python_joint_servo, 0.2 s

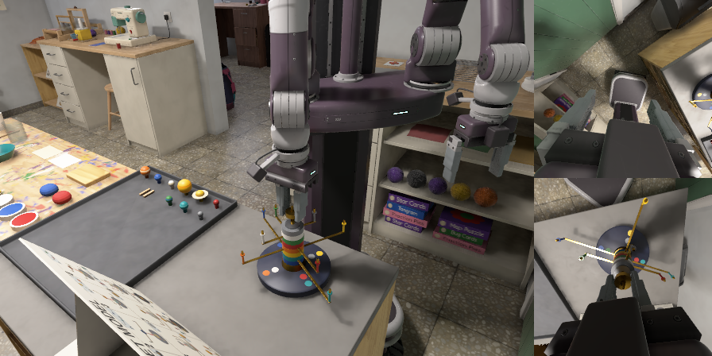R joints 13 18 34 105 0 23 -148, 386 -265 170, 0 0 -100, 70 71 0, 29. L joints -12 14 29 106 0 31 12, 396 119 218, 0 0 -100, 0 -100 0, 94. Torso joints 764. Base. Camera 990 -377 621, -85 9 -51, 14 99 -6
right.servo_j([0.229, 0.313, 0.592, 1.835, 0.000, 0.400, -2.590])
right.gripper.move(0.029)
left.servo_j([-0.204, 0.242, 0.503, 1.849, -0.001, 0.548, 0.205])
left.gripper.move(0.094)
torso.move(0.764)
base.move(0.000, 0.000, 0.000)

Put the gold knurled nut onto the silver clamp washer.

right.servo_j([0.229, 0.324, 0.599, 1.830, 0.000, 0.386, -2.590])
right.gripper.move(0.019)
